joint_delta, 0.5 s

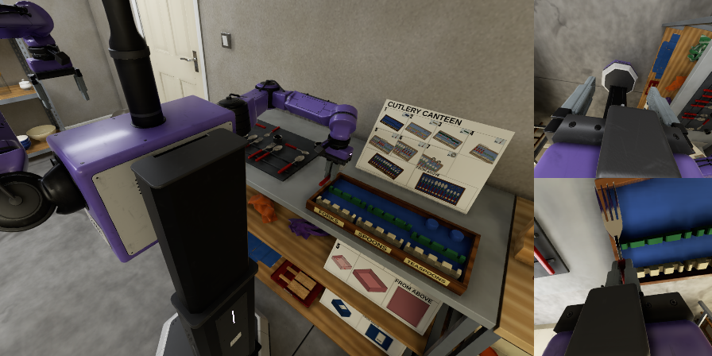R joints 79 62 -81 128 132 -115 -63, -155 -487 957, 1 0 -100, -100 -1 -1, 11. L joints 146 2 41 71 8 -101 69, 523 38 1182, 0 0 -100, 0 -100 0, 94. Torso joints 758. Base. Camera -465 210 1486, 52 -60 -60, -74 -67 3

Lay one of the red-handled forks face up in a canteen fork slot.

R488747583316427625376489 L498499500498500499500500 B500500500
